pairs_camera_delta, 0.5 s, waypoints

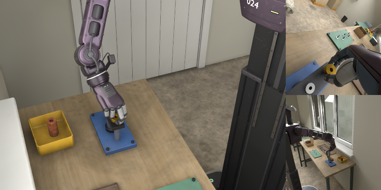R -79 65 1188, 1 75 66, 66 49 -57, 22, tips 14 21 104, 20 56 106, 5 56 105, -8 36 47, -18 35 43. Base. Camera 939, 0 -76 -65

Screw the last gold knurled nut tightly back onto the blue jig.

position x=+1 y=+0 z=-1 rotation rx=-0.7 ry=+48.6 rz=+42.5 grip=-15 thumb thumb_x=+4 thumb_y=+26 thumb_z=-9 index index_x=-2 index_y=-14 index_z=-5 middle middle_x=-1 middle_y=-12 middle_z=-5 ring ring_x=+0 ring_y=-1 ring_z=+1 little little_x=+0 little_y=+0 little_z=+0 | base forward=+0 left=+0 turn_left=+0.0
